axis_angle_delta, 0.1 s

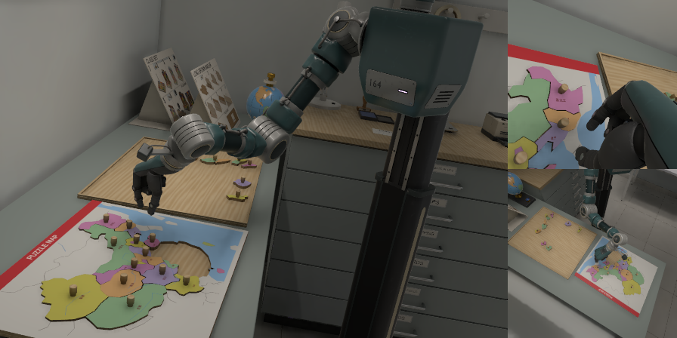R 560 -231 77, 1 -2 -100, 16 -99 2, 11, tips 15 28 125, 15 66 125, 7 43 71, -10 42 63, -21 40 58. Base. Camera 1080 677 564, -63 -70 -33, -76 63 14

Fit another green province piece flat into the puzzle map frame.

position: -3.9 -4.0 -0.1; rotation: 0.01 0.00 1.00 11.0; gripper: 1.0; thumb: 0.0 0.1 -0.1; index: 0.0 -0.1 0.0; middle: 0.0 0.0 0.2; ring: -0.1 0.0 0.1; little: 0.0 0.0 0.2
base: 0.0 0.0 0.0
